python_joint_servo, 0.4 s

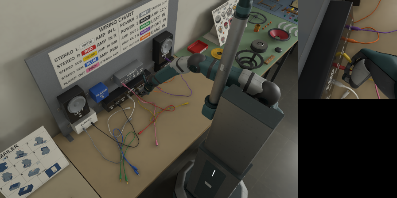R joints -103 81 62 11 127, -117 691 49, -62 55 -56, 66 -2 -75, 0, tips 17 40 106, 20 51 103, 7 45 63. Torso joints 803. Base. Camera -821 -157 1326, 45 46 -77, 71 -70 0
arm.servo_j([-1.797, 1.407, 1.088, 0.198, 2.213])
arm.gripper.move(0.000)
arm.move_thumb(0.017, 0.040, 0.106)
arm.move_index(0.020, 0.051, 0.103)
arm.move_middle(0.007, 0.045, 0.063)
torso.move(0.803)
base.move(0.000, 0.000, 0.000)

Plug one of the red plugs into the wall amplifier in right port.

arm.servo_j([-1.795, 1.449, 0.999, 0.233, 2.196])
arm.move_thumb(0.021, 0.061, 0.091)
arm.move_index(0.023, 0.037, 0.096)
base.move(0.000, 0.000, 0.002)
